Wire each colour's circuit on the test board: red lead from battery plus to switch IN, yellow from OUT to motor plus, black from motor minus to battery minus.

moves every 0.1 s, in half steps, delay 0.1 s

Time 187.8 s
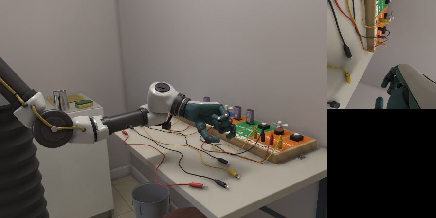C516 R539573426537548420591496540011t518529607i518566608m506544575r490540566l479539560e427557424

R494518480511490508500
R491540460521480516500
R489554443528472524500
R488552445530470524500
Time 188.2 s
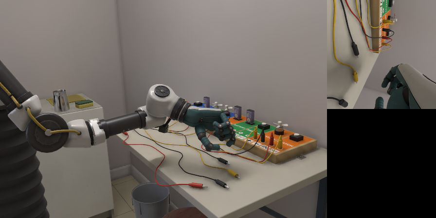C516 R539580420541559430587499549011t518529607i518566608m506544575r490540566l479539560e425558413

R488552447530472524500
R489550453528474522500
R492532470520482514500
R494512489511492506500
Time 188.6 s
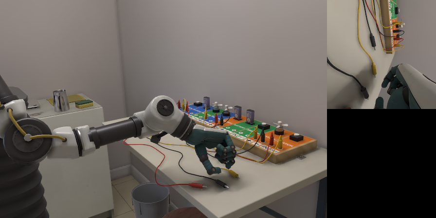C516 R537590412542575449577500563011t518529607i518566608m506544575r490540566l479539560e424555395

hold
hold
hold
hold
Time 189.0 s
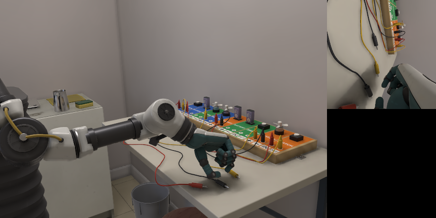C516 R537590412541577451577500564011t518529607i518566608m506544575r490540566l479539560e424554394

hold
R500496502
hold
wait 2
R494516501514506513500t500502500i500498500
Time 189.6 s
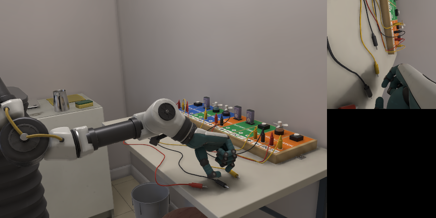C516 R537590412541577451577500564011t518529607i518566608m506544575r490540566l479539560e424554395

R490532500524512521500t500505498i500495498m500500499r500500499l500501499
R490536498523512519500t500503500i500496500r500501500
R494528501512506510500t500506497i501494497m500500498r500501499l500500499
R496514501t500500501i500500501m500500501r500500501l500500501
